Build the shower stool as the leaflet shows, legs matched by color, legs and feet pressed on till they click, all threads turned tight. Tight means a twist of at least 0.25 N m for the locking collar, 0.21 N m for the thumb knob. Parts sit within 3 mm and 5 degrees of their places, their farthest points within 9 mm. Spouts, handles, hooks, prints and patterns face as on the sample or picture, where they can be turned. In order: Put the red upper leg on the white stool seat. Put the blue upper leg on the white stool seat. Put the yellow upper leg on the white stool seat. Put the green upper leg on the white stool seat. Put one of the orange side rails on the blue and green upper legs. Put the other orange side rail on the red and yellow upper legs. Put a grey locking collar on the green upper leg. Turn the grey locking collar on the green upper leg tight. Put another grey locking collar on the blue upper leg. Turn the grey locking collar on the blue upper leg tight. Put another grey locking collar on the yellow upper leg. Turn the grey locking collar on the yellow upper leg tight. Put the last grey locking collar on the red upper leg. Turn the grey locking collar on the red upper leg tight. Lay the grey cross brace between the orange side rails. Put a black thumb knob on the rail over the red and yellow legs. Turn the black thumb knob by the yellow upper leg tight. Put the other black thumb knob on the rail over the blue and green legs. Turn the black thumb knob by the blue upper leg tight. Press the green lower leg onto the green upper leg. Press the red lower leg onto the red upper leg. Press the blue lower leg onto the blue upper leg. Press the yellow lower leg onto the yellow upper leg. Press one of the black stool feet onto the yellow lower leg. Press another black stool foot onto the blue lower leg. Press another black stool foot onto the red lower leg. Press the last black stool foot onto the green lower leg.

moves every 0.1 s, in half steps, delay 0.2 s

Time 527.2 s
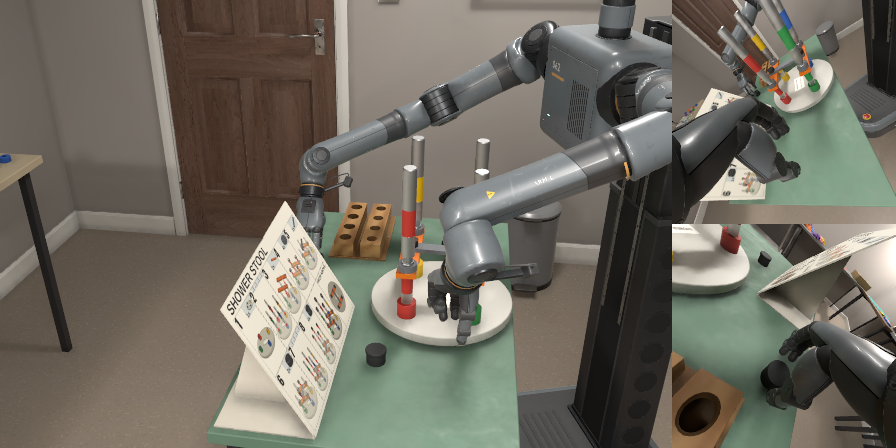C527 R482716634501600499482500402058t517509623i527584625m506584625r487540567e563635677 L545667489500600500515500401049t517486624i526421625m506420624r487459567e621578479

R502516501
hold
R500504500
hold
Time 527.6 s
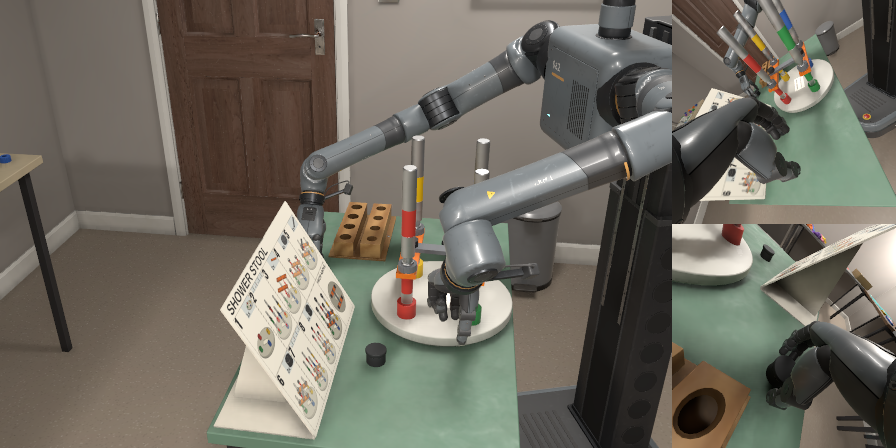C527 R482720634500600499482499402058t517509623i527584625m506584625r487540567e562636673 L545667489500600500515500401049t517486624i526421625m506420624r487459567e621578479

hold
Rt500504500i500497500m500497500
Rt500509500i499492500m500491500
Rt500512500i499488500m500488500
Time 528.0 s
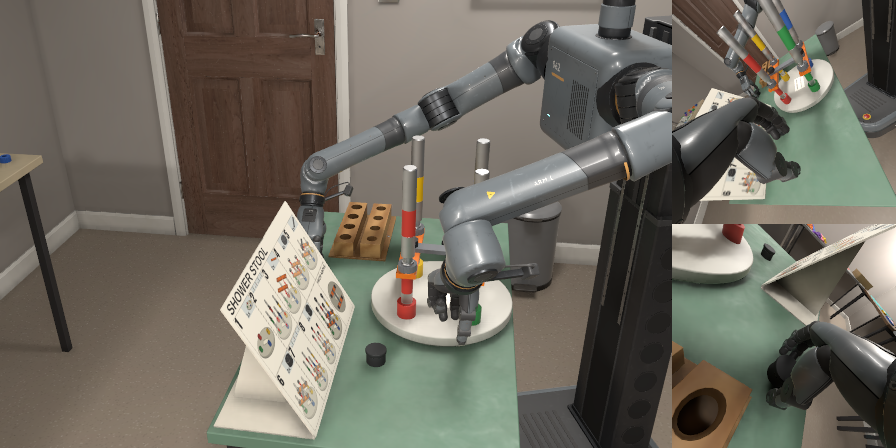C527 R482721634500600499482500402058t517509623i527584625m506584625r487540567e562636672 L545667489500600500515500401049t517486624i526421625m506420624r487459567e621578479

Rt500511500i499488500m500488500
Rt500510500i499490500m500494500
Rt500498500i500499500m500499500
Rt502514497i499493498m500492497r500500499
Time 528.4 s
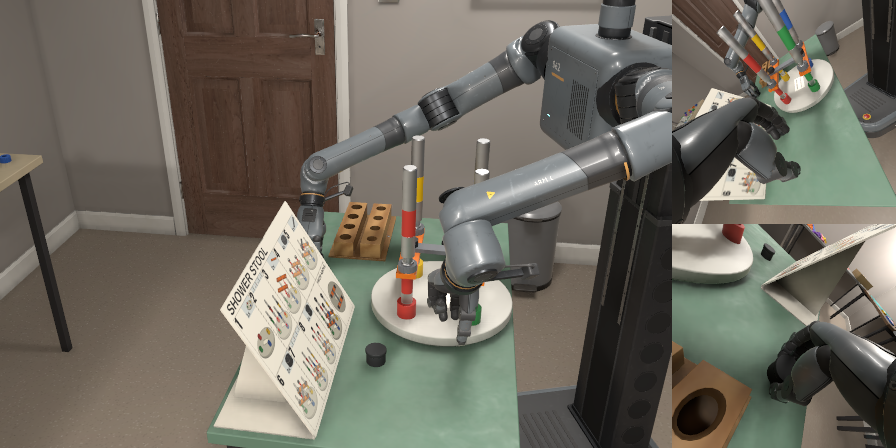C527 R482721634500600500482500402036t517520623i526572625m506572625r487540567e562636672 L545667489500600500515500401049t517486624i526421625m506420624r487459567e621578479

Rt504532489i499485495m500484493r500500497
R500496500t505543482i498479493m500479491
R500476500i498479493r500500497
R500452500t505543482i498477493m500477491r500500497
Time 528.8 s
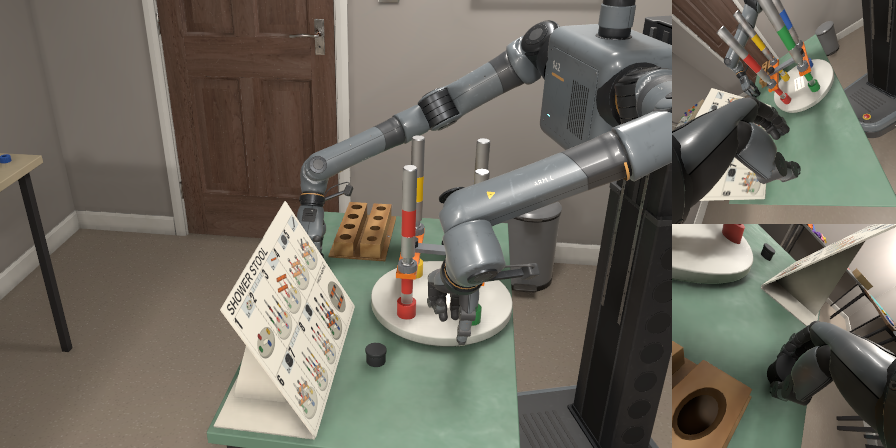C527 R482721634500600500482500402032t517522623i526570624m506570624r487540565e562636672 L545667489500600500515500401049t517486624i526421625m506420624r487459567e621578479

R507426498t506542482r500500497
R514410496500498500500t506536486i498481494m500480492r500500497e516478572
R524400491500494500500t505530490i499485496m500483494r500500497
R534400485500492500500t505527492i499486496m500485495
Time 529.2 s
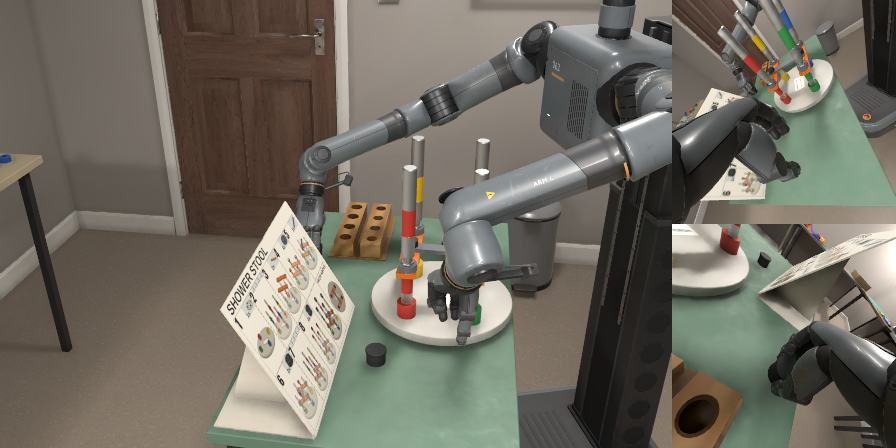C527 R482711634500600500482500402031t515523623i526569624m506570625r487540561e564635681 L545667489500600500515500401049t517486624i526421625m506420624r487459567e621578479

R541402483500490500500r500501497
R543404482498490499500
R548406481499490498500t504525492i499487496m500486495
R551408478501490498500t503525493i499487497m500487495r500502499
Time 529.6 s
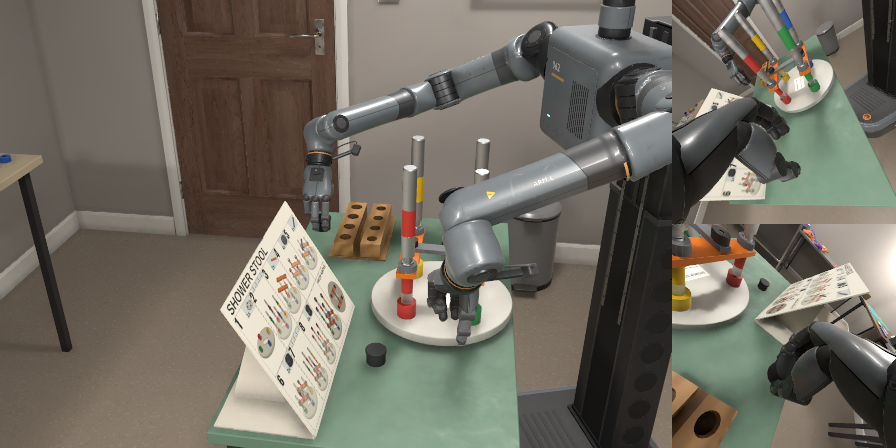C527 R489690631499600500487500401031t516522623i526570625m506570625r487541558e568629695 L545667489500600500515500401049t517486624i526421625m506420624r487459567e621579479

R551410476500490500500t503526492m500486495
R553410476498490499500t504531490i499484496m500484494e508466528
R555412477499490498500t504532489m500483494e507464525
R555410477500490500500
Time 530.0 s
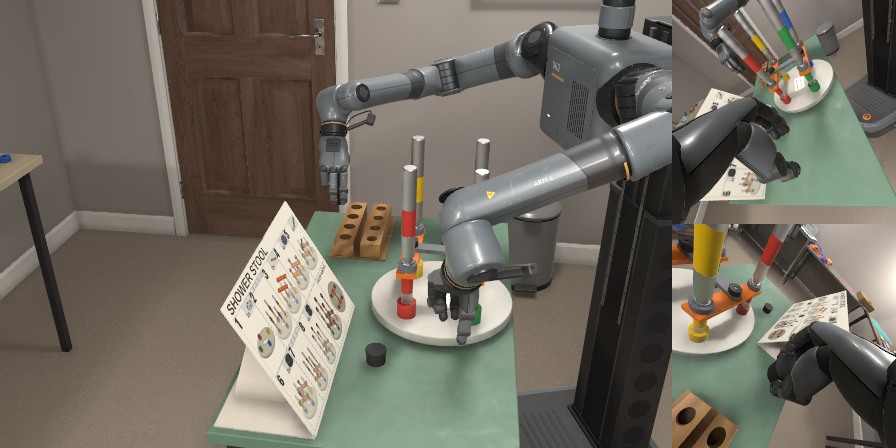C527 R500670627499600500494500400031t517522623i526570625m506570625r486543556e571623703 L545667489500600500515500401049t517486624i526421625m506420624r487459567e621579479

R555410477500490500500i499484495
R555410477499490498500
R555412477499490498500
R553412476500490500500t503530490m500484494
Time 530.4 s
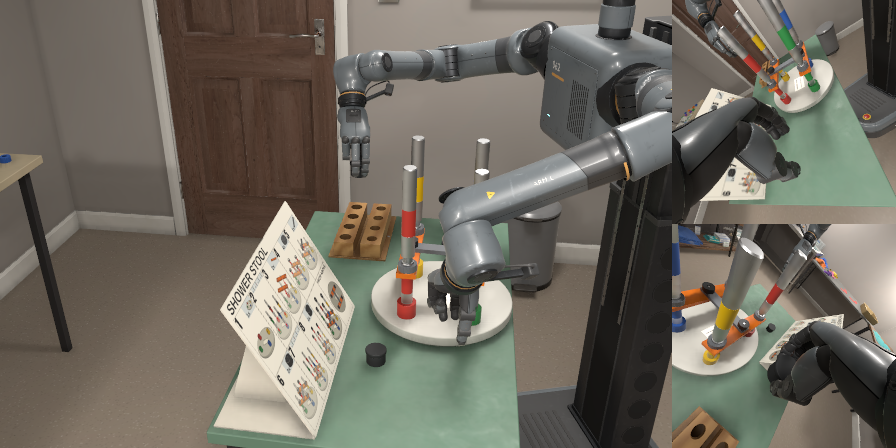C527 R512651622499600500501500400031t517522623i526570625m506570625r486543556e572615708 L545667489500600500515500401049t517486624i526421625m506420624r487459567e621578479

R555412477500490500500
R555414477501490498500t504529491i499486496m500485494
R557418478501490498500
R557428478499492498500e490470497
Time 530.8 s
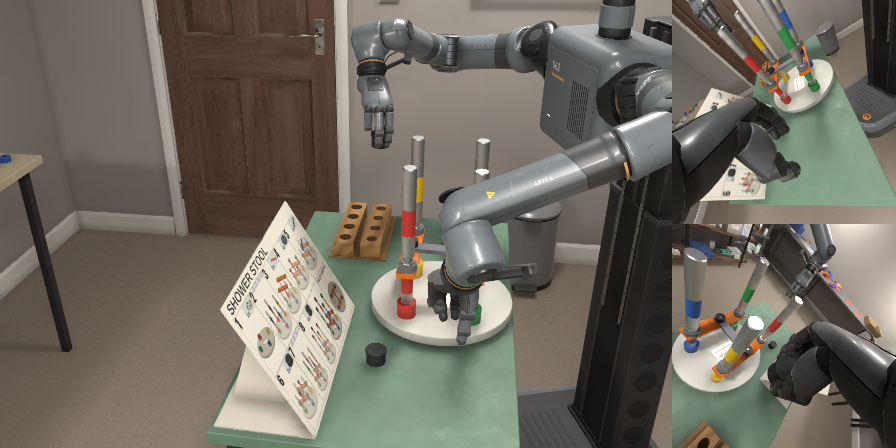C527 R524632618499600500508500400031t516522623i526569624m506570625r486543556e571609709 L545667489500600500515500401049t517486624i526421625m506420624r487459567e621578479

R559456476498494499500
R555484477500496500500
R536514486t503525493i499487497m500487496
R514530496t503523494i499489497m500488496
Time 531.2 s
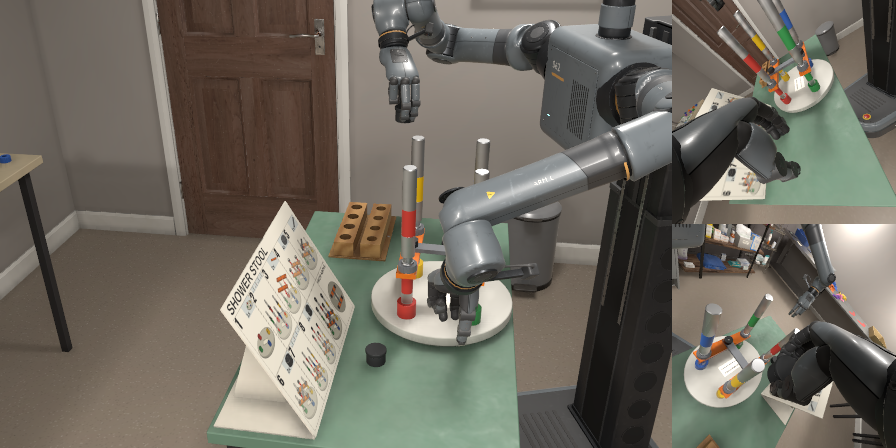C527 R537617613499600500515500401031t516522623i526569625m506570625r486543556e569603709 L545667489500600500515500401049t517486624i526421625m506420624r487459567e621578479

R502526501t502520495i499490498m500490497
hold
Rt503521494m500489496
Rt503523494i499488497m500488496
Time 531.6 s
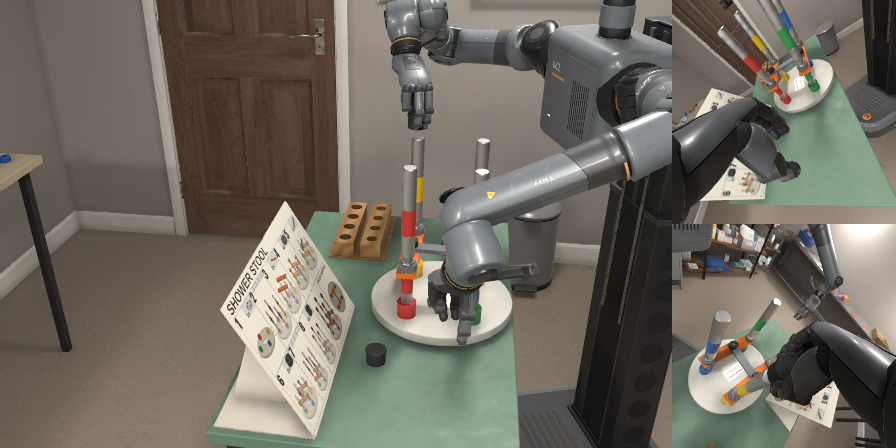C527 R542621611499600501515501401032t516522623i526570625m506570625r486543556e571605709 L545667489500600500515500401049t517486624i526421625m506420624r487459567e621578479

Rt503525493i499487496m500487495
R502504501499500498500t503526493i499486496m500486495
R502508501
R502510499499500498500t503528492
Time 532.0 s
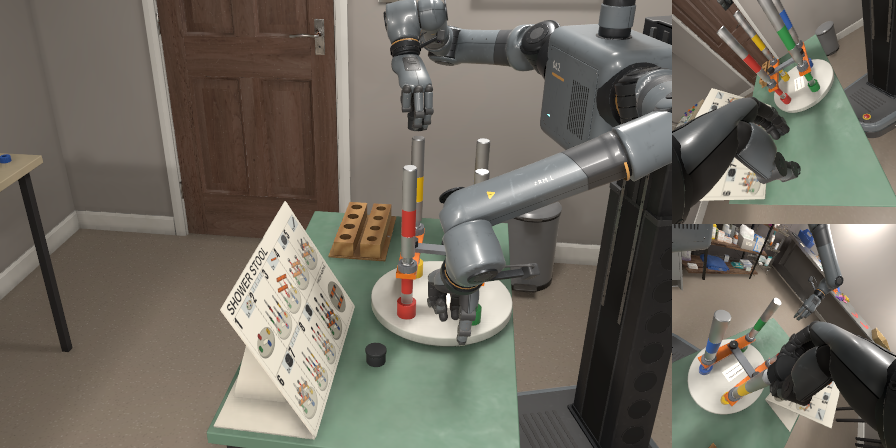C527 R542621611499600501515501401032t517522623i526570625m506570625r486543556e571605709 L545667489500600500515500401049t517486624i526421625m506420624r487459567e621578479

R504512499
R504510499501500498500
R502510501501500498500t503527492
R500510500
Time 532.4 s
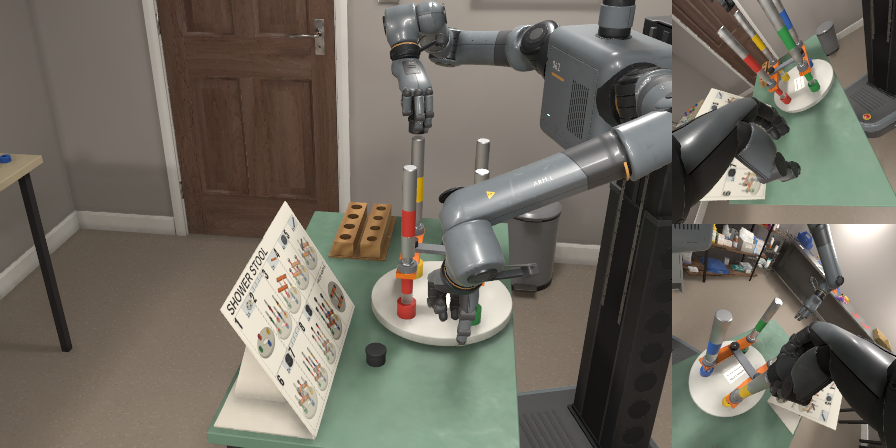C527 R543623611501600500515499401031t516522623i526569625m506570625r486543556e571606710 L545667489500600500515500401049t517486624i526421625m506420624r487459567e621578479

R500512500
R500512500
R502512501
R502510501
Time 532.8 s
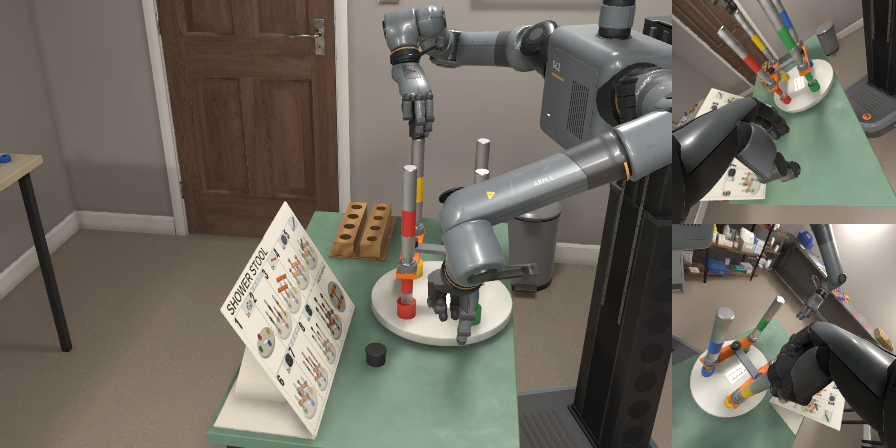C527 R543626611502600500515500401031t516522623i526569625m506570625r486543556e572607710 L545667489500600500515500401049t517486624i526421625m506420624r487459567e621578479

R500510500
R500512500t503526493i499487497
R500512500
R499510502
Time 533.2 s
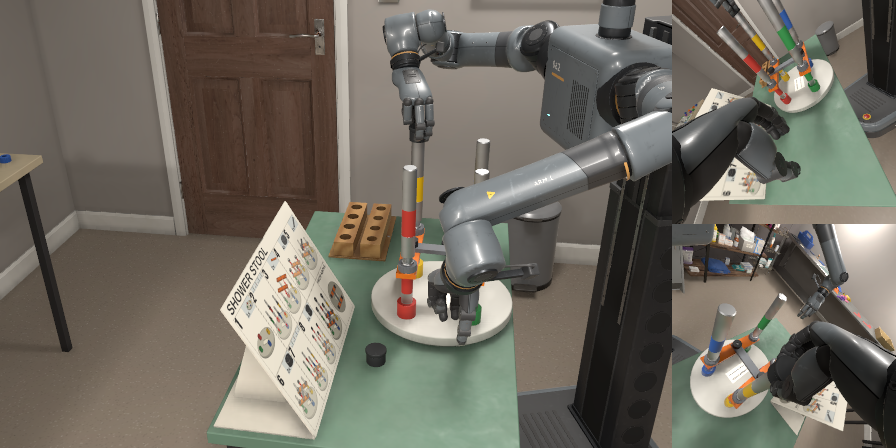C527 R543628611502600500515500401031t516522623i526569625m506570625r486543556e572608710 L545667489500600500515500401049t517486624i526421625m506420624r487459567e621578479

R500510500
R500512500t503525493i499488497m500487496
R500510500
R500506500
